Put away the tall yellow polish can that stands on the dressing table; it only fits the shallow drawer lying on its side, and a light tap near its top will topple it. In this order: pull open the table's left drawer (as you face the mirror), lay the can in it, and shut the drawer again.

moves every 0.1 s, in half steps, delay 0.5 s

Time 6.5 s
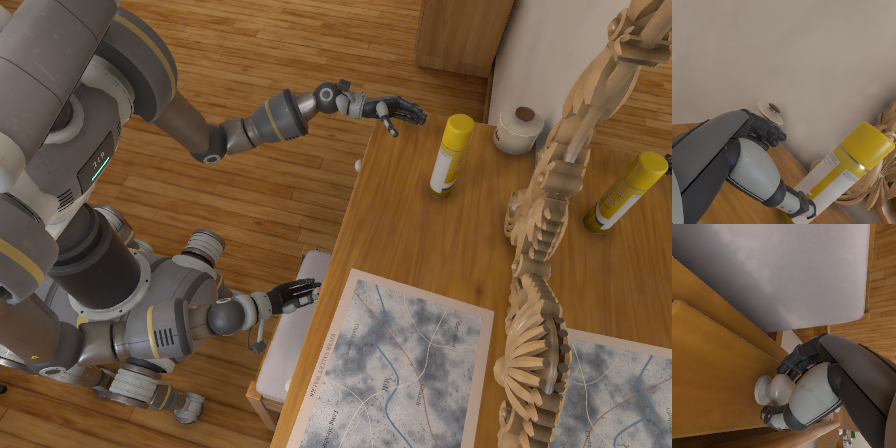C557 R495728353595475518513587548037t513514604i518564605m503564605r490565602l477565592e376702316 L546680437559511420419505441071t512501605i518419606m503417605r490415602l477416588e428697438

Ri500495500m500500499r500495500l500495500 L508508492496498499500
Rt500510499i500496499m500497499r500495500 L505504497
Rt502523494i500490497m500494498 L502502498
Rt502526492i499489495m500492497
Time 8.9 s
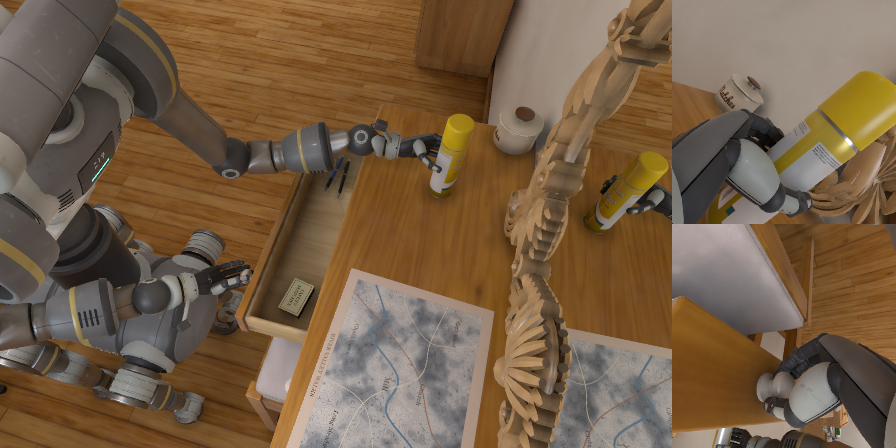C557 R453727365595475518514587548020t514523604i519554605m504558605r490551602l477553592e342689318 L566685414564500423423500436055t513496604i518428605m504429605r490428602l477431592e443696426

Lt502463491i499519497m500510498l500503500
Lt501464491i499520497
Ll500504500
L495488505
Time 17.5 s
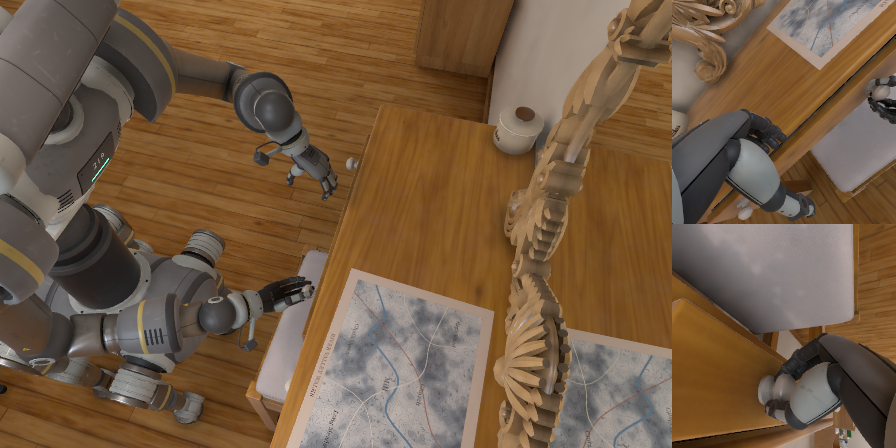C557 R492728354595476519513587548020t512521604i516552604m503556605r490551602l477553592e370701320 L489690399481598509407479530068t513501604i517421605m503421605r489420602l477421590e442675467

R510498498t501509498i501497499m500498499
R500498500t501500500i500501500m500501500
R498500500t500499500r500501500l500501500
R496500501i500501500m500501500r500502500l500502500
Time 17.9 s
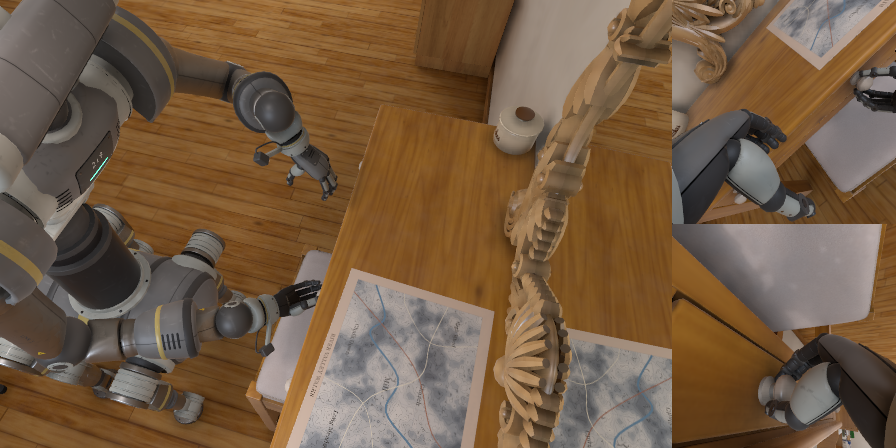C557 R498728352595476519512587549020t511521604i516551604m503555604r490551602l477553592e379702318 L489690399481598509407479530068t513501604i517421605m503421605r489420602l477421590e442675466

Rt500499500i500501500
Rt500497500i500503501m500503500r500504500l500504500
Rt500493500i500508501m500507500r500509500l500509500
Rt500492500i500514501m500511500r500513500l499514500
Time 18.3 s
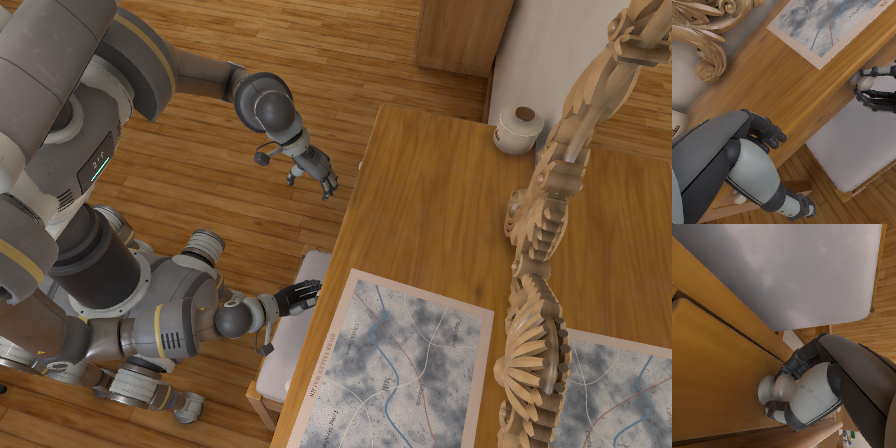C557 R498728352595476519513587548023t512520604i516553604m503557605r490551602l477553592e378702319 L490691399480598509407479530068t513501604i517421605m503421605r489420602l477421590e442675466

Rt501493500i501515500r500511500l500511500
Ri501508500m500505500r500509500l501507500
Rt501499500l501504500
hold
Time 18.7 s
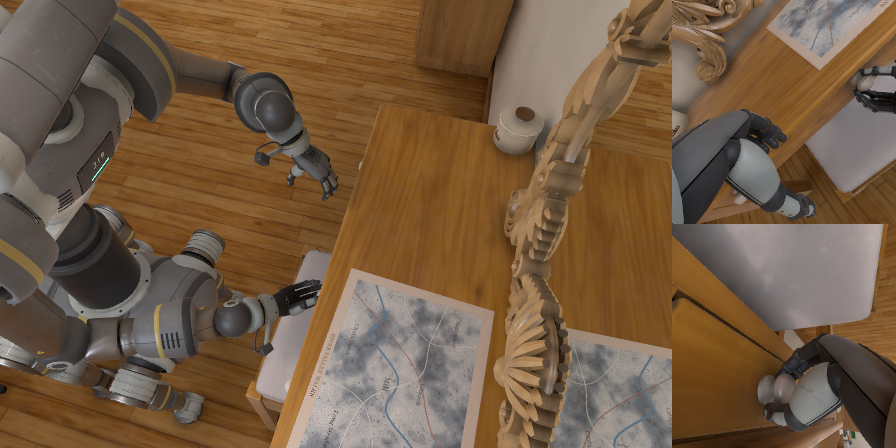C557 R498728352595475519513587548027t512517604i516555605m503559605r490554602l477556592e378702319 L489691399480598509407479530068t513501604i517421605m503421605r489420602l477421590e442675466

R498500500
R484502502
R464504502
R435508502
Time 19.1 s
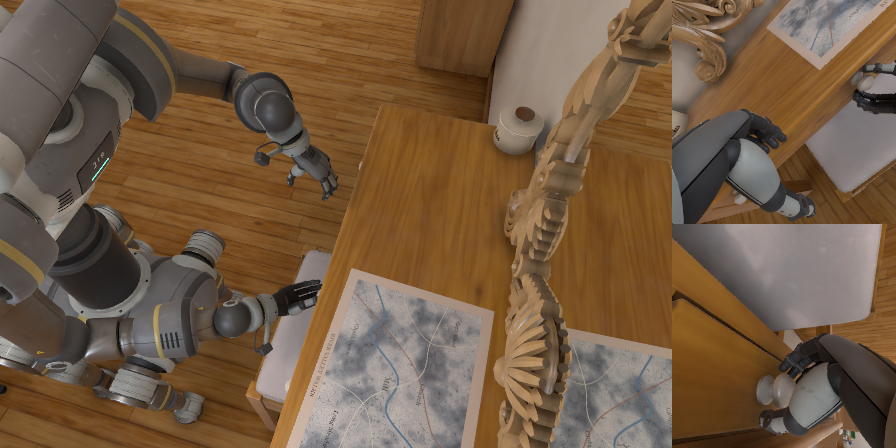C557 R498728352595475518513587548047t512510604i517569605m503569605r490567602l477569592e378702319 L489691399480598509407479530068t513501604i517421605m503421605r489420602l477421590e442675466

R415512503
R419512504
R439508503
R466504502
